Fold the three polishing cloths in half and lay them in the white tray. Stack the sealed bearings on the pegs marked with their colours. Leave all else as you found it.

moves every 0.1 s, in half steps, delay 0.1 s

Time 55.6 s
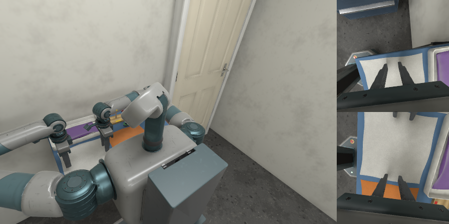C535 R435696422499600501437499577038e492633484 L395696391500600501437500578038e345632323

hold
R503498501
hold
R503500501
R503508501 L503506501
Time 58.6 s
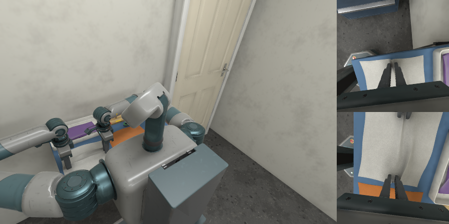C535 R435702422500600501437499577013e492638484 L396702390500600500437500578013e345635323

hold
R504506498499500498496 L504506498500500500497
hold
R504506498499500498495
R504506498498500501495
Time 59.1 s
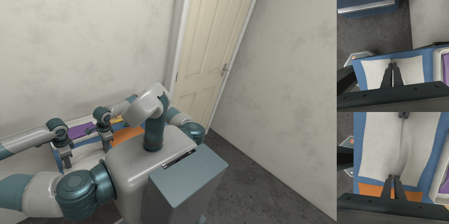C535 R435702422500600501437499577008e492638484 L396702390499600500437499578005e345635323

hold
hold
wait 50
R504504498 L502502499
R504500498 L502498499
R504494498 L502492499
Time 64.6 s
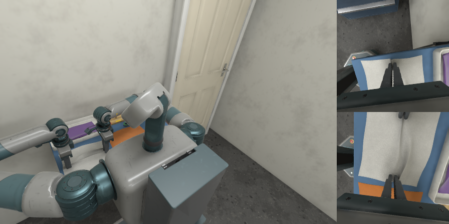C535 R435702422500600500437499577007e492638484 L396702390499600500437500578004e345635323

R504490498 L502488499500500500495
R505486502 L504482498
R507484501 L504480498
R504484500 L504482498
R504486498 L502486499
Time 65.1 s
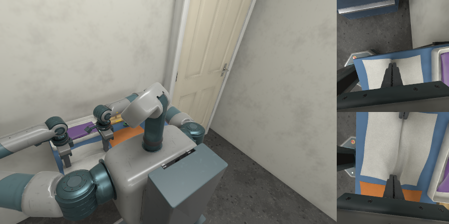C535 R435699422499600500437500577002e492636484 L396699390500600500437500578002e345634323

R502490499 L502490499
hold
hold
L502498499500500500500
hold
hold
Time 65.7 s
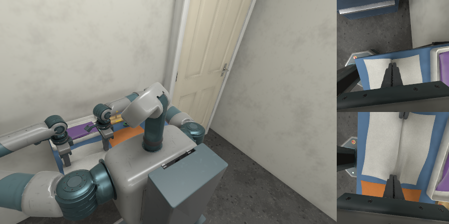C535 R435698422500600500437500577002e492635484 L396698390500600500437500578002e345633323

hold
R502490499 L502492499
R503482501503500501500 L502482499501500502500
R503470501505500502500 L502470499503500503500
R503462501506500504500 L502460499504500505500
R503452501506500504500 L501452502507500506500
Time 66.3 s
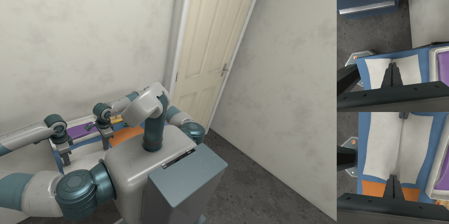C535 R435695422499600501437499577002e492633484 L396696390499600501437499578002e345632323

R501448502507500506500 L501448502507500506500
R501444502507500506500 L500446504507500506500
R499446503507500506500 L499444503507500506500
R498444505509500507500 L498444505508500508500
R497444508509500507500 L497442508510500509500
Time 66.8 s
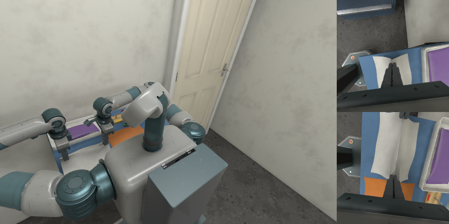C535 R435685422495600505437493577002e491625484 L395685391496600506437493577002e344626322

R495444513512500508500 L496444510510500509500
R492444517511500511500 L493444514511500511500e503462501
R489444520513500510500e506450498 L489444520511500511500e502464504
R486444523513500510500e509434496 L486444523511500511500
R485446526512500508500e513424495 L485446526511500511500
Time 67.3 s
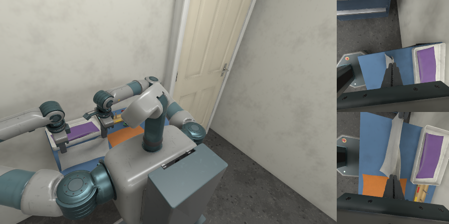C535 R433673425489598513438483576002e491616483 L394674393489598514438482576002e345619322

R485452526510500509500e516434496 L484452524510500509500
R488460523508500508500 L487460521509500507500
R491468519507500506500 L490468517507500506500
L494480511
R499490507
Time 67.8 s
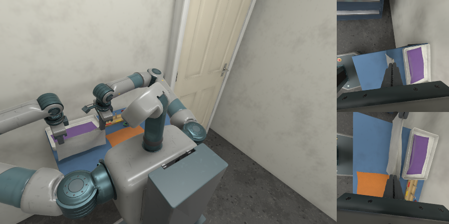C535 R429664430483597520439474575002e493603482 L390664398484597520439474575002e345614323

L501496502501500502500
R503498501
hold
L504498498
hold
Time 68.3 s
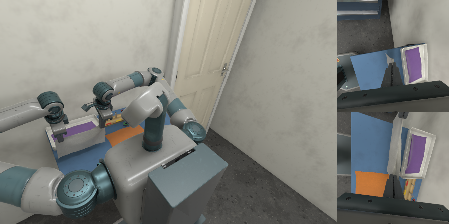C535 R429663431483596521439473574002e494603482 L390663399483596521439472575002e345613324

hold
L504498498
hold
hold
hold
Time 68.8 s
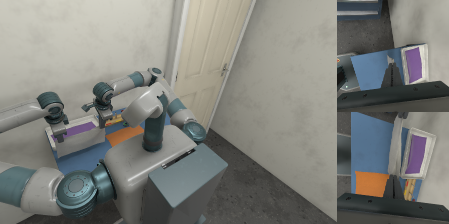C535 R429663431483596521439473574002e494603482 L390663399483596521439472575002e345613324

hold
hold
hold
hold
hold
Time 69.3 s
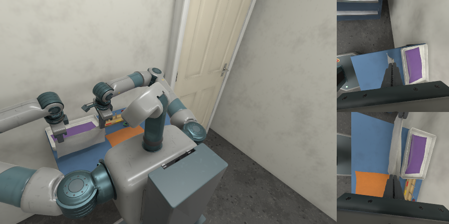C535 R429663431483596521439473574002e494603482 L390663399483596521439472575002e345613324

hold
hold
hold
R496494510503500501500 L496492510503500501500
R490488522503500503500 L487488521503500503500
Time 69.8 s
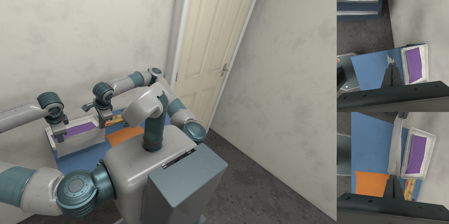C535 R429663431483596521439473574002e494603482 L390663399483596521439472575002e345613324

R479482537504502505500 L478482535504500505500
R471478549504502505500 L470478547504500505500
R460476560507500506500 L460474560507500506500
R454476570509500507500 L453476568509500507500
R449482574509500507500 L447482575510500509500
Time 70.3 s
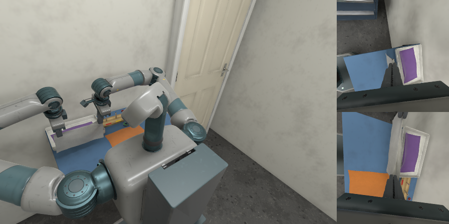C535 R424660439481595524440469574002e496602483 L385660407481595524440470574002e346613326

R446488577510500509500 L443488576510500509500
R442494579510500509500 L440492580510500509500
R440496580510500509500 L439496580511500511500
R438498579510500509500 L438498579511500511500
R438500579510500509500 L438498579511500511500
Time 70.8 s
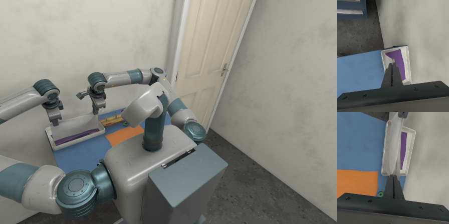C535 R411657455476592530442462572002e496603484 L372658423476593529442462572002e346614332

R438500579511500511500 L438498579513500510500
R438502579510500509500 L438500579513500510500
R441506575510500509500 L439506576
R443514570 L441514571507500506500e508510534
R449522563505500507500 L449522563507500506500e508514534
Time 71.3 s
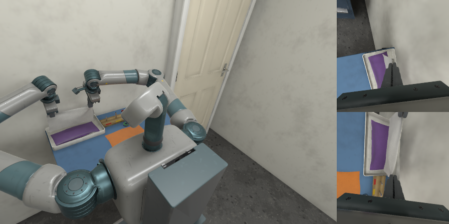C535 R398658472471589536444454569002e494606483 L359658440471589536444454569002e347617339

R456526556504500505500 L456524556
R465522545 L467522545
R475518532503498503500 L475518534503498503500
R484512520 L485510521
hold
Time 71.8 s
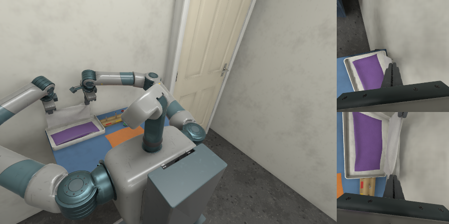C535 R388663483469587538445451568002e491611482 L349664451469587538445451568002e348620345

L501498502
hold
hold
hold
R502504499 L503504501
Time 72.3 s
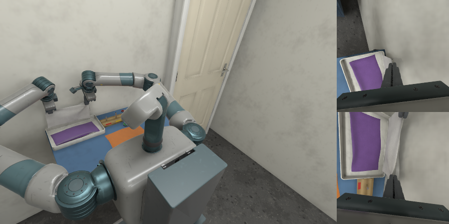C535 R387664484469587538445450567002e490611482 L348664452468587539445450567002e349621345

R504510498 L502512499
R504520498 L504520498
R506526498 L505526496
R507530495 L507530495
R509532492 L509534492
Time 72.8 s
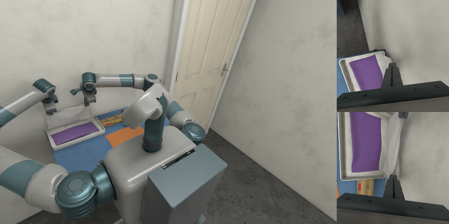C535 R387667484469587538445450567002e490613482 L348667452468587539445450567002e348622345

R514534487 L514534487
R518534481 L518534481
R521532478 L520532476
R523530473 L521530474
R524530475 L523530473
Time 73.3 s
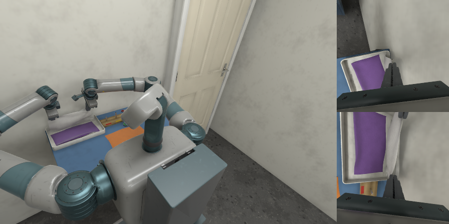C535 R390675481468587538445450567002e491617484 L351675450468587539445450567002e348626343

R524530475 L524530475
R524530475 L524528475
R524530475 L524528475
R524528475 L523528473
R524528475 L523528473
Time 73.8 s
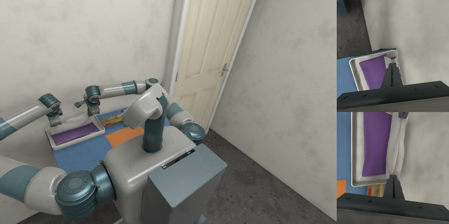C535 R394681476468587538445450567002e493621485 L355682444468587539445450567002e347630339

R523528473 L523526473
R525530472 L523528473e497512484
R523528473 L524528475e497510488
R524528475e500514500 L524528475
R524530475 L524528475
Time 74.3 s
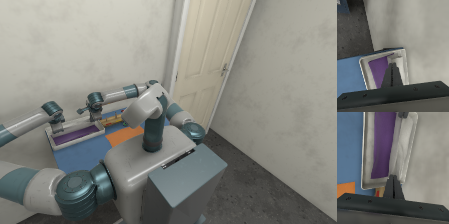C535 R399688470468587539445450567002e494624486 L359688438468586539445450567002e346633335

R523524477 L522524475
R522522475 L522524475
R521520478 L520520476
R518516481 L518514481
R516512487 L513510486
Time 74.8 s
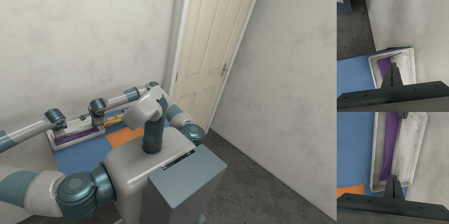C535 R403694465468587538445450567002e495627486 L364694433468587539445450567002e346636332

R511506491 L509506492
hold
hold
R502498499
hold
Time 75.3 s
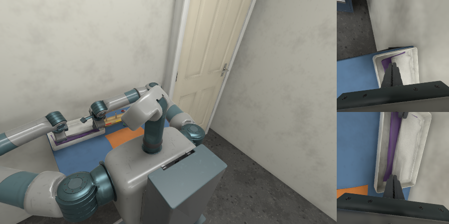C535 R405695463468587538445450567002e495628486 L365696431468587539445450567002e346637331

hold
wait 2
L501496502
hold
hold
L502496499
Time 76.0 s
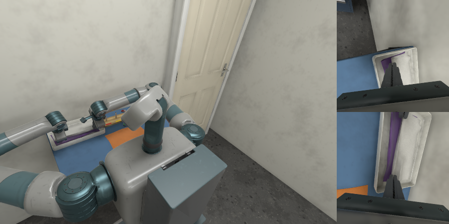C535 R404695463468587538445450567002e495628486 L365696432468587539445450567002e346637331

hold
hold
R503498501501502502516 L502498499500500500516
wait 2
R504498498500500500500
R504496498 L504496498
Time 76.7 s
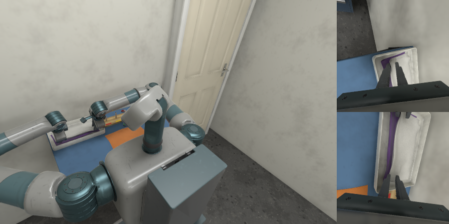C535 R404695464468586539446450567018e495628486 L365695432469587539445450567018e346637331

R505492496 L506492498
R505490496 L506490498
hold
L504494498
hold
hold
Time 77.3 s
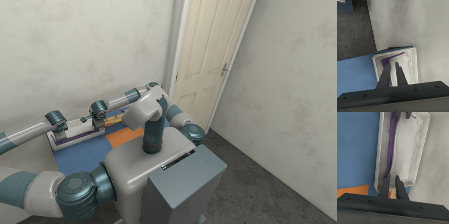C535 R405694463468587539445450567018e495627486 L365694431468587539445450567018e346636331

R504492498497500497500 L503492497497500499500
R505484496493500494504 L507484495494502496500
R506476493491500493500 L508476492491500493500
R509472492488500492500 L509472492487500490504
R509468492487500490500 L509470492487500490500
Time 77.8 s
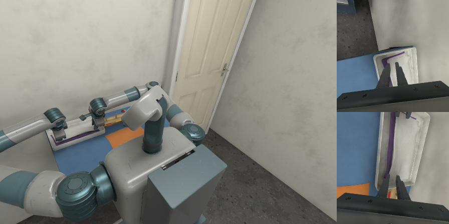C535 R405692462471589535444454569022e495626486 L366692430471589536444454569018e346635331

R509468492486500488500 L509468492486500488500
R509470490487500490500 L509470492487500490500
R509476492490500491503 L508474494490500491504
R507484495 L507484495493500494504
R504490498497500497495 L506490498497500497497
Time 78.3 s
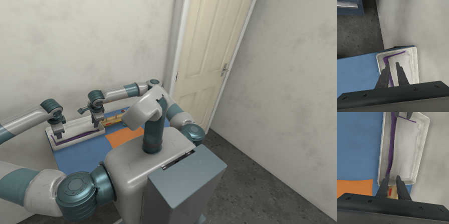C535 R407686460478594527441465573025e495622486 L367686429478594527441465572022e346630334

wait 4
L502498499
hold
hold
hold
R523500492497500499505 L521498493497500499505
R546500485497500497500 L544498486495500498500
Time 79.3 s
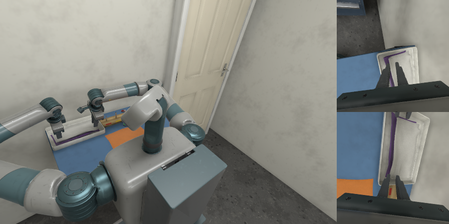C535 R407686460478594526441466573020e495622486 L368686429479594527440466573020e346630334

R577500476493500494500 L576498479493500494500
R598498474490500491504 L598498474491500493504
R613500474487500490500 L615500473487500490500
R621500477486500488500 L620500475487500490503
R623502483486500488500 L624502484486500488500
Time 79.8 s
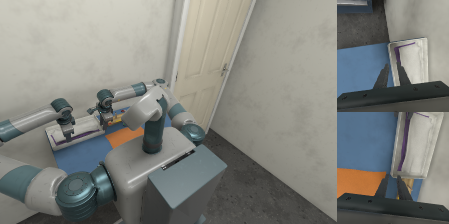C535 R424686456483596521439473575029e503622490 L385686424483596521439473575032e347629340

R623504489486500488504 L622504491486500488500e525492580
R622508496486500488500e594506527 L621508499487500490500
R623512502489500489500 L621512503487500490504
R624516510489500489500 L623516509487500490500
R625520514489500489504 L624520515489500489500
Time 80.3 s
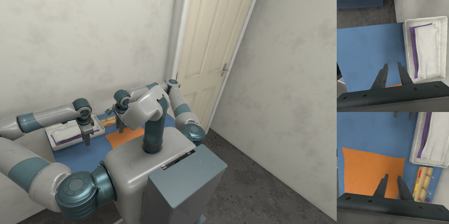C535 R450688454489599512438484576033e522623496 L410688423490599512437484576035e353628358

R625524523489500489500 L625524523489500489500
R623526528489500489500 L623526528490500491504
R619528534489500489500e633518500 L619528534490500491500
R613530535489500489503 L611528537490500491500
R595526534492500491500 L593526534492500492500
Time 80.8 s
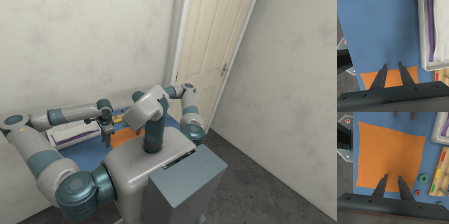C535 R476693460496600504437495577040e549628499 L436693429496600504437495577039e365632380

R572520526493500494500 L573520528495500493500
R544510516496500495500 L542512517
R519504505
L504500500
hold
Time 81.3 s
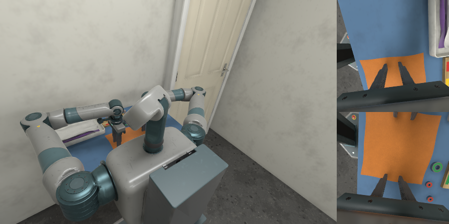C535 R488697465500600500436500577040e566630496 L448697434499600500436499577039e375635391

hold
hold
hold
L498498496
R497498497
L497500497
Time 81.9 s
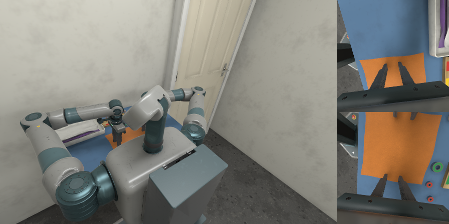C535 R488697465500600500437500577040e566630497 L448697434500600500436499577039e375636391

hold
hold
hold
R498506496 L500506496
R498514496 L500516496
R499520498 L499520498
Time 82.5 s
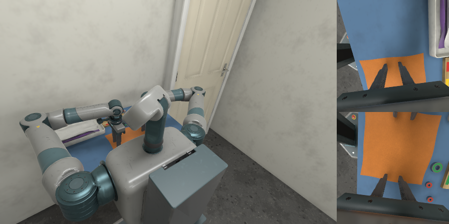C535 R487697465500600500437500577040e566630497 L448697434500600500436499577039e375636391

R499520498 L499520498
R499516498 L499516498
R501514497 L501514497
R501510497 L499510498
R501508497 L499506498
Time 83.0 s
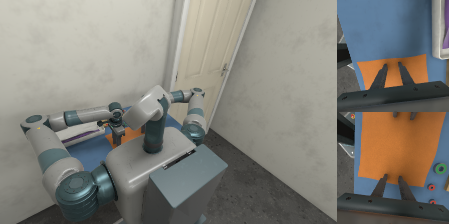C535 R487701465500600500437500577040e566633497 L448702433499600500436499577039e375639391

L499504498
hold
hold
R499504498500500500495 L499504498500500500496
hold
hold
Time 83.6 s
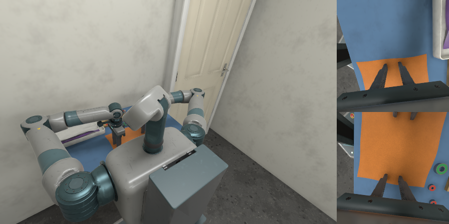C535 R487702465500600500437500577036e566633497 L448702433500600500436500577036e375639391

hold
R499504498500500500494 L499504498500502500494
hold
hold
hold
R501504497500500500495 L499504498500500500495
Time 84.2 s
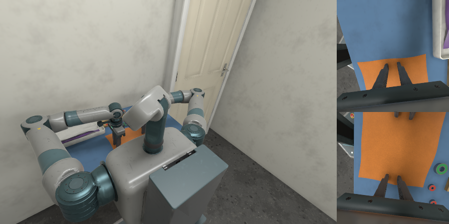C535 R487702465500600500437500577031e565633497 L448702433500600500437500578031e375639391

hold
hold
hold
R499504498500500500494 L499504498502500499494
hold
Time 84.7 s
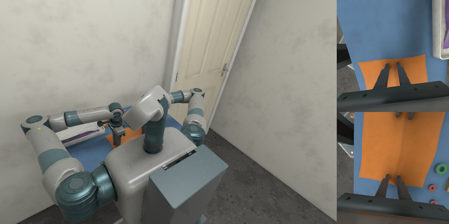C535 R487702465500600500437500577027e565633497 L448702434499600500437500577027e375639391

hold
hold
R499504498500500500495 L501504497500500500495
hold
R499504498500500500494 L499506498500500500495
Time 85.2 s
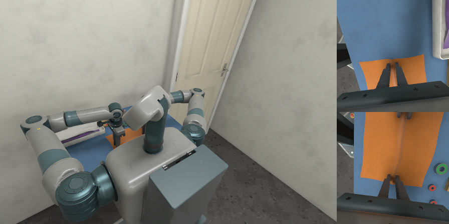C535 R487702465500600500437500577018e565633497 L448702434500600500437500577018e375639391

hold
R500506500500500500496 L499506498500500500495
hold
R500506500500500500497 L499506498500500500497
hold
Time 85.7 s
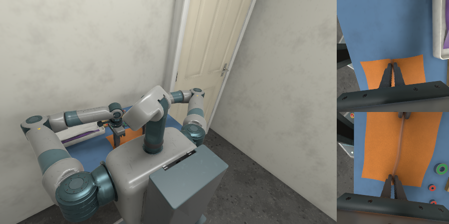C535 R487702465500600500437500577010e565633497 L448702433500600500437500577009e375639391

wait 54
R500502500 L499502498
R500498500 L499498498
R500490500 L499490498
R501482497 L499482498
R501470497501500502495 L501472497
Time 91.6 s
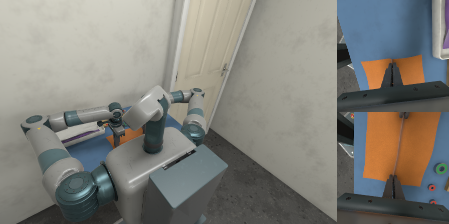C535 R487701465500600500437500577003e565633497 L448701434500600500437500577003e375639391

R500462496 L500464496
R499456498 L500458496503500501500
R499452498503500503500e500470500 L499452498503500503500e499482503
R497446499506500504500 L499446498506500504500e502458504
R497440499509500505500 L497442499507500506500
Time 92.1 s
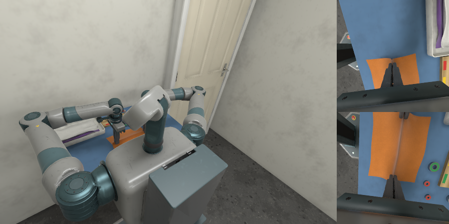C535 R487693465499600501437498577002e566629497 L448693434499600501437498577003e375634391

R496436500509500505500 L496434500508500508500
R494434502509500505500 L496434500507500506500
R493436503507500506500 L494434501508500508500
R491438504509500507500 L491438504509500507500
R486440504510500509500 L486442504510500509500
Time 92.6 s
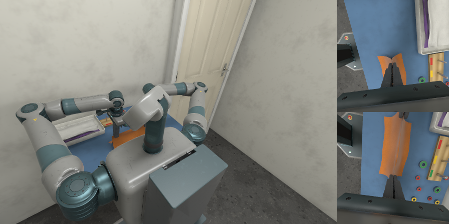C535 R486680466494600507437491577002e566621496 L447680434494600507437491577003e376623392

R482444503513500510500 L482444503510500509500e496438486
R475446506513500510500 L476446504511500511500e496422480
R470448506512500508500 L472448505511500511500e492426475
R468452507510500509500 L470454506510500509500
R470460506510500509500 L470460506509500507500
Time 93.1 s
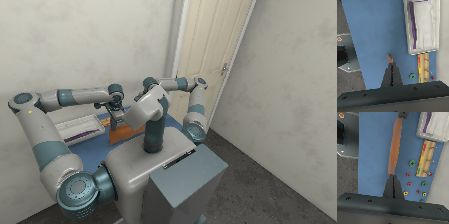C535 R482668467488598515438481576002e564615496 L443669436487598515438480576003e375609389

R475470506508500508500 L472468505509500507500
R480476504507500506500 L477474503
R487484501
L493492499503500501500
L497498499501500502500
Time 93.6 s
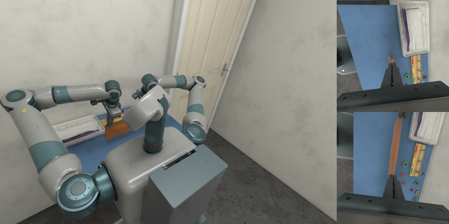C535 R477663469484597520439475575002e561612496 L438663437484597520439475575003e374604385

L499498498
hold
hold
hold
R489496494 L488496492
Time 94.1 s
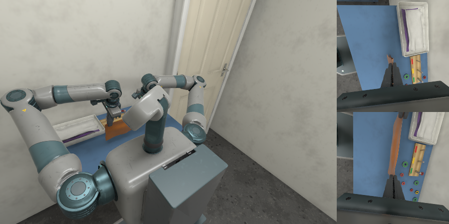C535 R477663469484597520439474575002e561611496 L438663437483597520439474575003e374604385

R476494490503500501500 L476494489503500501500
R461490486 L461492484
R451488482503500503500e446482501 L451490482503500501500
R441486479503500503500 L441488479503500501500
R432486479503500503500 L434486478503500503500
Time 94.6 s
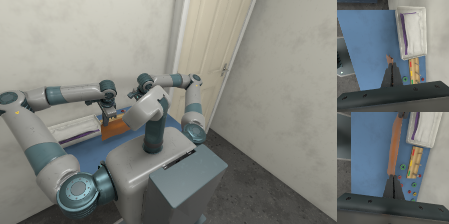C535 R470662467483596521439473575002e554610496 L431662435483596521439473575003e370604381

R423486476505500502500 L423486476504500505500
R416486475506500504500 L414486476
R409488476 L408488474504500505500
R407488474504500505500 L405488475
R404490473504500505500 L403490472504500505500
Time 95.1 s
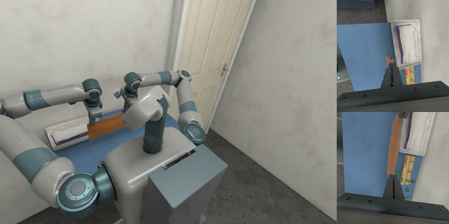C535 R453659462481595524440470574002e536606495 L414659431481595524440469574003e360605367

R401490471505500507500e401486477 L401490471504500505500
R398490469 L398490469504500505500
R397490472506498504500 L397490472504498505500
R400492479506498504500 L400492479504498505500
R407494490507500506500 L406494488504498505500e478512429
